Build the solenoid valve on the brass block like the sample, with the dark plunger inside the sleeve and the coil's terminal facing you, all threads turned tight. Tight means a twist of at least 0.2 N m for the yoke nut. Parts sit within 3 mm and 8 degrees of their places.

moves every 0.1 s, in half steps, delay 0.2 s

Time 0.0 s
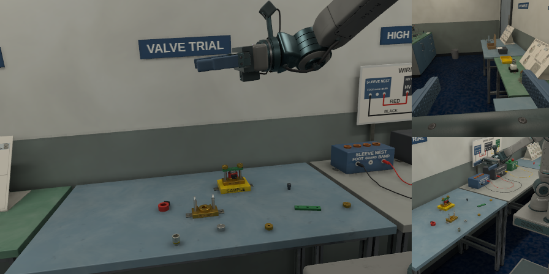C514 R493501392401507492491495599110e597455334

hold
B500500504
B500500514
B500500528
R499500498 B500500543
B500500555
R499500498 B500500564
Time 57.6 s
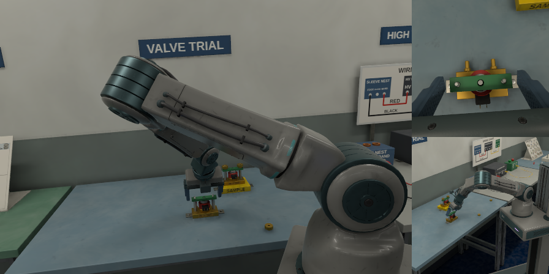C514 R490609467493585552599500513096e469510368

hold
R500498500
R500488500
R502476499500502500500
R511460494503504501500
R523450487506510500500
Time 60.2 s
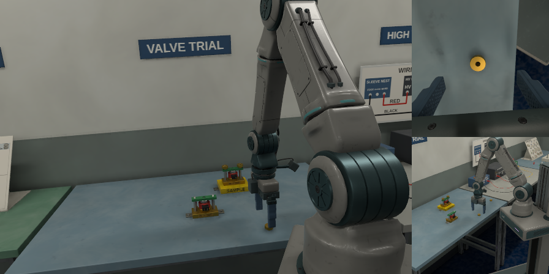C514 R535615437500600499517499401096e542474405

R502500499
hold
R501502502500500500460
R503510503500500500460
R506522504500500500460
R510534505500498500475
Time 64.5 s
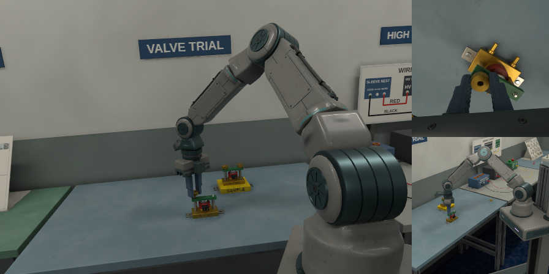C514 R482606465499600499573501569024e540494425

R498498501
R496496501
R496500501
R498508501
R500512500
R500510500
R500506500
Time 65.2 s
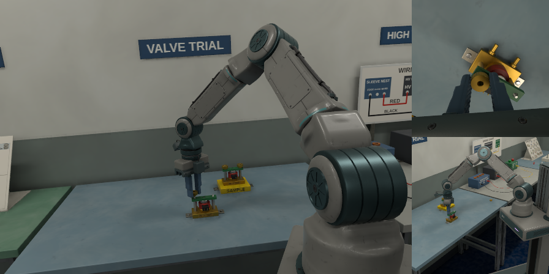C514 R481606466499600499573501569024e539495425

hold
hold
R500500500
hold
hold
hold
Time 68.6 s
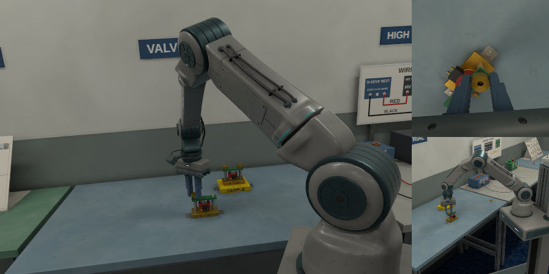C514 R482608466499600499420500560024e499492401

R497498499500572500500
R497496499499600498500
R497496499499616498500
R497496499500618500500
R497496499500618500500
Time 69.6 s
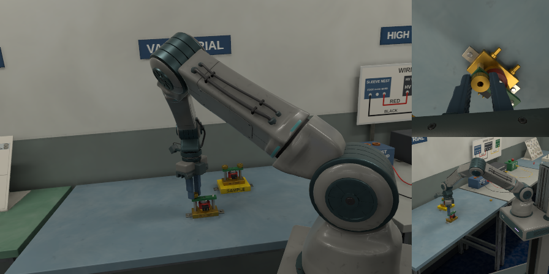C514 R482608466500600499568501573024e485501393

R497492499502572499500e480518486
R497490499e490506491
R497488499500504500500e499498496
Re502496499
hold
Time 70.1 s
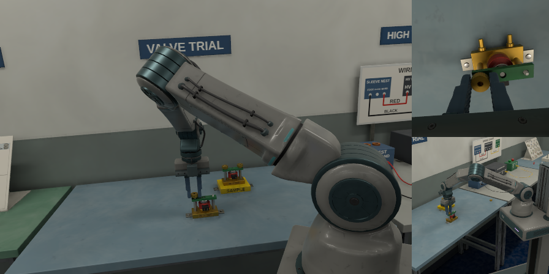C514 R482608466500600499600500507024e479506389

hold
R499498498499500498500
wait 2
R499498498500498500500
R500500500499500498500
hold
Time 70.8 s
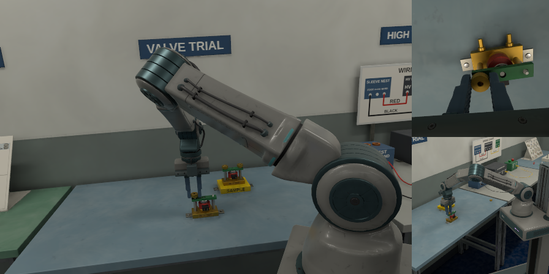C514 R482608466501600499600499506024e479507389

hold
R500500500500498500500
R499498498501486502512
R497494499499446503500
R497490499499406503500
R503494501499384503500
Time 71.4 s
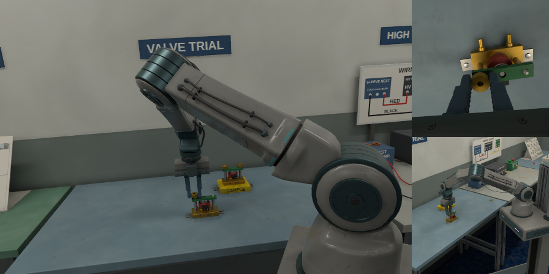C514 R482608466500600499600500508026e479506389

R503500501499380503500
R500500500498378501500
R500500500500378500500
R502500499501380502500
R502502499499380503500
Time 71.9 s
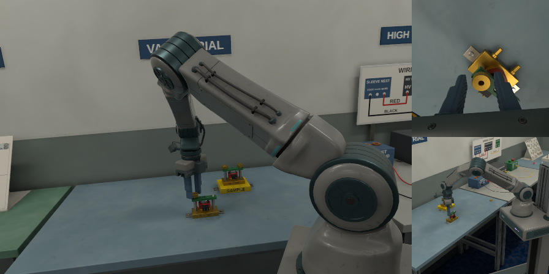C514 R481607466500600498548502587036e487499394

R502500499498380501500
R500500500500380500500
R500500500498380501500
R500500500499380503500
R500500500499380503500
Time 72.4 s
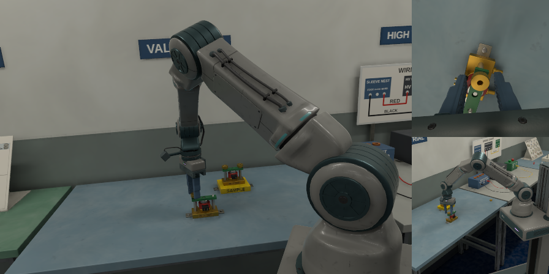C514 R482607465501600498444502583036e496493399

R502500499498380501500
R502500499500378500500e530492519
R501502502499378503500
R500502500499380503500
R501500502500380500500
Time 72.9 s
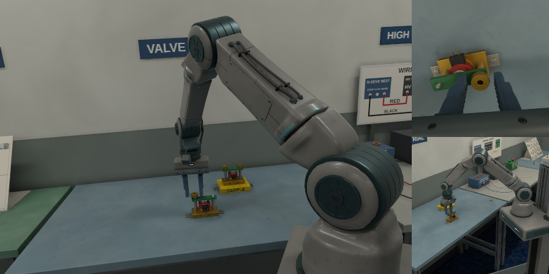C514 R482607466501600498400501499036e505490405

R500500500500380500500
R499500498498380501500
R500500500499380503500
R500500500499380503500
R500500500499380503500
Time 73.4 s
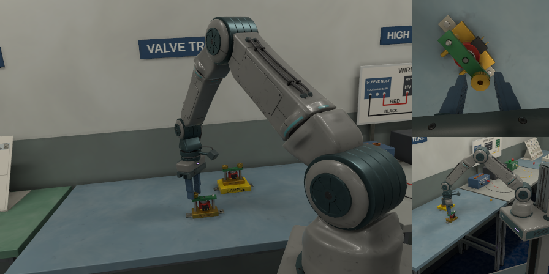C514 R481607465501600499465499406036e515489411

R500502500500380500500
R500502500500380500500
R500500500499380503500
R502500499499380503500
R502502499499380503500
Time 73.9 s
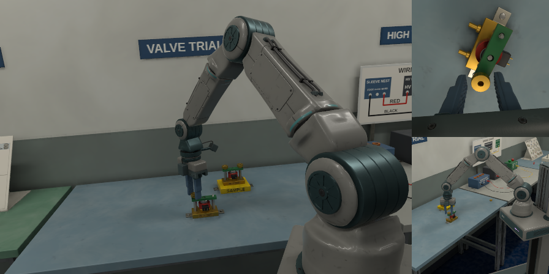C514 R481607465500600499568499426036e524490417

R499502498498380501500
R500500500500380500500
R500500500499380503500
R500502500499386503500
R501502502499428503500
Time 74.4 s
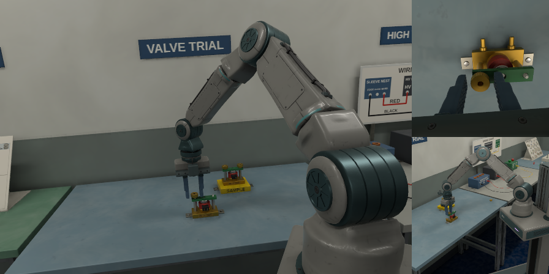C514 R482607466500600499596500527036e535493423

R500500500500472500500
hold
R499500498
hold
hold
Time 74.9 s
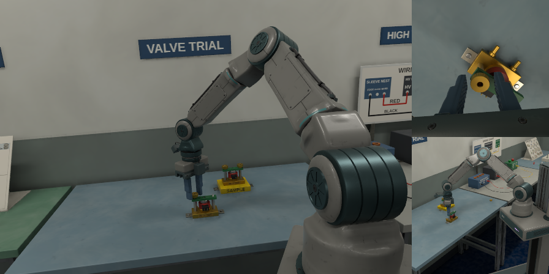C514 R482607466500600499568501573036e540496426

R500500500500550500464
R500498500500598500500
R500498500501620497500
R500498500501620497500
R500498500501620497500
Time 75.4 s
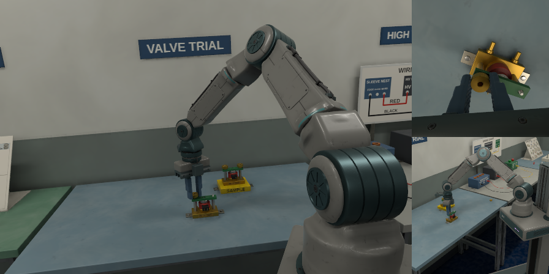C514 R482608465499600498589501546023e537494424

R500498500501620497500
R501498502501622497500
R501496502499622498500
R503496501499620498500
R502496499499620496500
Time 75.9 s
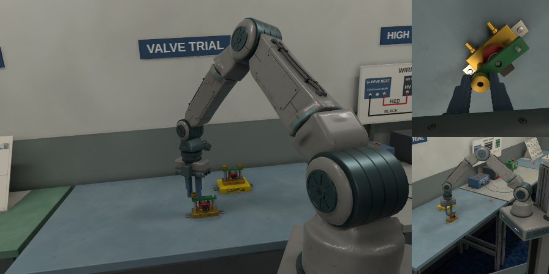C514 R481608465499600499581500442023e527491418

R502496499499620496500
R502496499499620496500
R502496499499620498500
R502496499499620498500
R502496499499620498500
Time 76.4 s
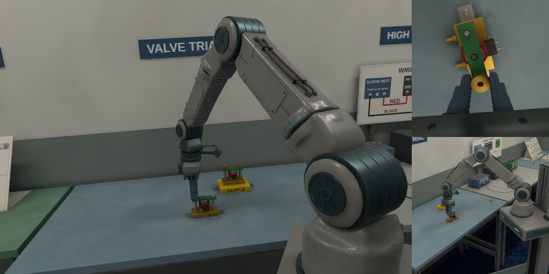C514 R481608466499600499485499401023e517489413

R502494499499620498500
R502494499499622498500
R502494499499622496500
R502494499501620496500
R502494499501620497500
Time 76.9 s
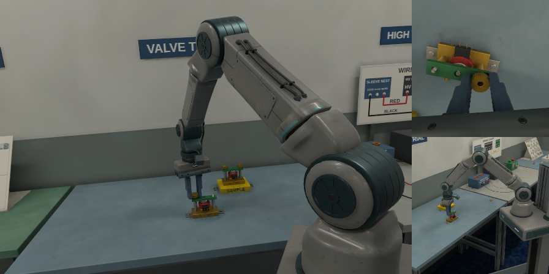C514 R482608466499600499405499468023e508490407

R502494499501620497500
R502494499501620497500
R502494499501620497500
R500494500499620498500
R500494500499620498500
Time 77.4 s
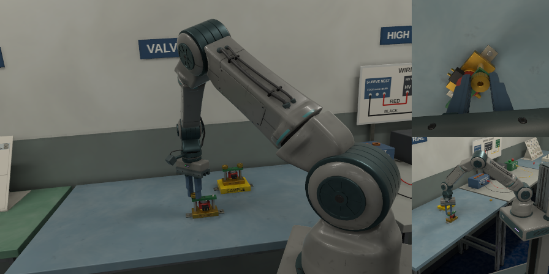C514 R482608466500600498428501570023e498493401

R500492500499620498500
R500492500501620497500
R500492500501620497500
R500492500501620497500
R500492500501622497500
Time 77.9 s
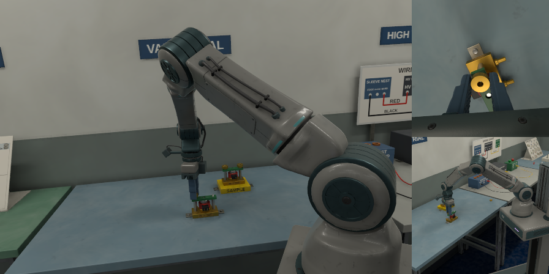C514 R482608466499600498529502596023e489498396

R500492500501622497500
R500492500502612499500
R500492500502572499500
hold
R500492500500504500500
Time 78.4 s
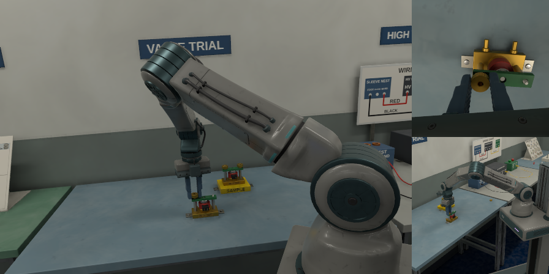C514 R482608465499600498598501519023e481505391

hold
R500500500500500500500
hold
hold
hold
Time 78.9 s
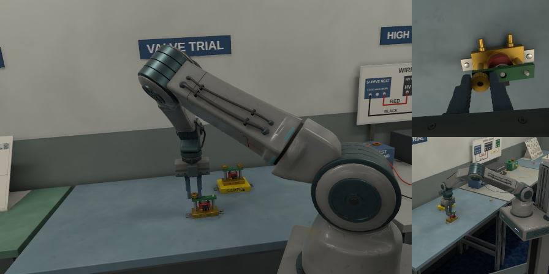C514 R482608466499600499600501507023e480506390

R500500500500500500500
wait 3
R500500500500490500512
R500496500500448500500
R500494500500404500500
R502496499501382502500
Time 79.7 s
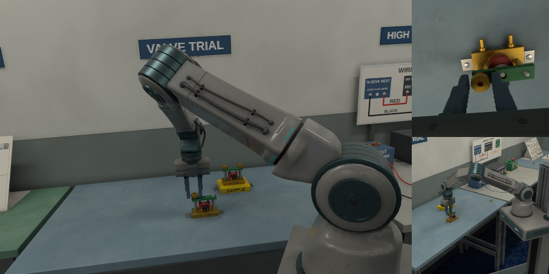C514 R482608466499600499599501512035e480506390

R502500499501378502500
R502500499501378502500
R500500500500380500500
R500500500500380500500
R500500500501380502500
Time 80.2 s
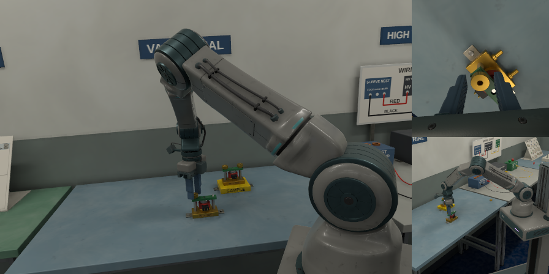C514 R482608466499600499548501588035e488498395

R502500499499380503500
R502500499500378500500
R500500500500378500500
R497500499501380502500
R500500500499380503500
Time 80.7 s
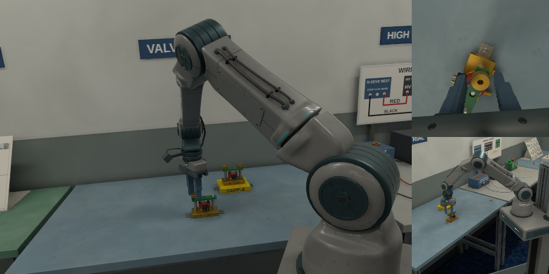C514 R482608466499600499444501583035e497493400

R500500500499380503500
R500500500500380500500
R500500500500380500500
R500498500501380502500
R502500499501380502500
